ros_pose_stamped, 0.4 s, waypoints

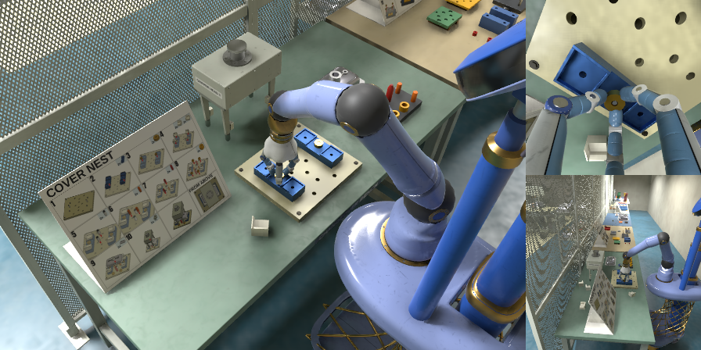R 444 78 56, 0 2 -100, -99 -15 -1, 19, tips 0 -17 146, 18 7 146, -12 11 146. Base. Camera -164 778 1146, 45 -47 -76, -72 -69 0
pose: {position: {x: 0.4435, y: 0.0781, z: 0.0562}, orientation: {x: -0.759, y: 0.651, z: 0.006, w: 0.010}}
gripper: {position: 0.0195}
thumb: {thumb_x: 0.0000, thumb_y: -0.0175, thumb_z: 0.1459}
index: {index_x: 0.0181, index_y: 0.0072, index_z: 0.1459}
middle: {middle_x: -0.0121, middle_y: 0.0108, middle_z: 0.1458}
base: {forward: 0.0000, left: 0.0000, turn_left: 0.000}

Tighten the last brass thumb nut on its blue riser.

pose: {position: {x: 0.4428, y: 0.0767, z: 0.0564}, orientation: {x: -0.760, y: 0.650, z: 0.006, w: 0.010}}
gripper: {position: 0.0269}
thumb: {thumb_x: 0.0000, thumb_y: -0.0213, thumb_z: 0.1456}
index: {index_x: 0.0216, index_y: 0.0090, index_z: 0.1463}
middle: {middle_x: -0.0156, middle_y: 0.0129, middle_z: 0.1466}
base: {forward: -0.0001, left: -0.0001, turn_left: 0.000}
